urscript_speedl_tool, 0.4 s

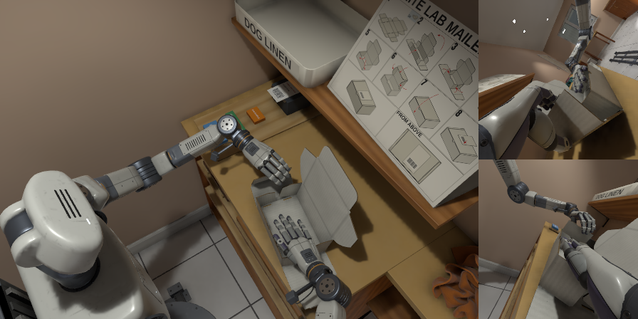R 60 1086 425, -30 88 37, -27 -45 85, 28, tips 50 106 74, 27 143 97, 4 153 102, -17 142 101, -40 123 85. L 37 996 637, 63 71 -31, -30 59 75, 63, tips 12 -1 124, 21 -81 125, 4 -78 125, -12 -89 121, -28 -86 109. Base. Camera 1894, -6 81 58, 100 8 0

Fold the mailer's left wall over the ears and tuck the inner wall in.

speedl(in_tool([0.000, 0.000, 0.000, 0.00, 0.00, 0.00]), a=5) # right
rq_move(180) # right
set_thumb([0.000, 0.000, 0.000]) # right
set_index([0.000, 0.000, 0.000]) # right
set_middle([0.000, 0.000, 0.000]) # right
set_ring([0.000, 0.000, 0.000]) # right
set_little([0.000, 0.000, 0.000]) # right
speedl(in_tool([-0.037, -0.062, -0.085, -0.62, -0.19, -0.17]), a=5) # left
rq_move(35) # left
set_thumb([0.004, 0.008, 0.000]) # left
set_index([0.000, -0.030, 0.000]) # left
set_middle([0.000, -0.036, 0.000]) # left
set_ring([0.000, -0.009, 0.000]) # left
set_little([0.002, -0.017, -0.005]) # left
set_base([0.000, 0.000, 0.000])
